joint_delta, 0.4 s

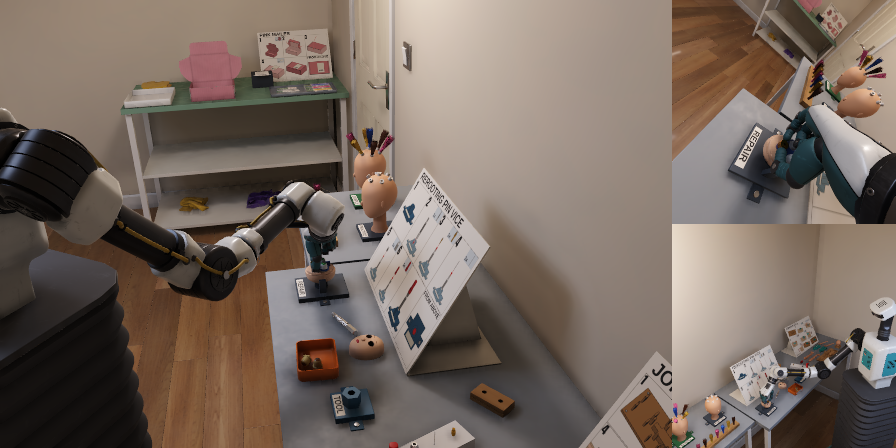R joints 37 8 63 33 -68 -42, 622 -229 65, 5 3 -100, 81 58 6, 6, tips 20 32 105, 18 62 108, 7 45 69, -10 41 62, -21 40 56. Torso joints 414. Base. Camera -492 -878 778, 80 42 -42, 45 -89 -4

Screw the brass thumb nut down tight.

R500500500500501500496t487503500i511496500m500500499r500500499l500500500 B500500500
